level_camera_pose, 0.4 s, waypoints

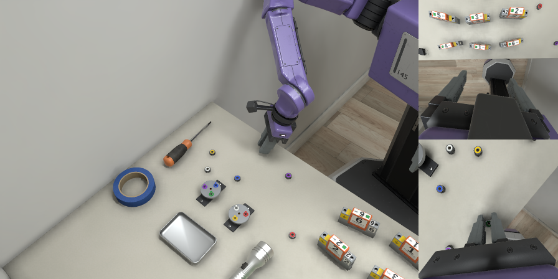R 96 969 754, -34 94 -3, -7 0 100, 17. L 417 755 478, 0 100 0, -56 0 83, 94. Camera 985, -5 78 63, 100 6 0
R524742438466594497493500600017 L604689370500600500444500583094

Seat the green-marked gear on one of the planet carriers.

R524739438466594497492500600000
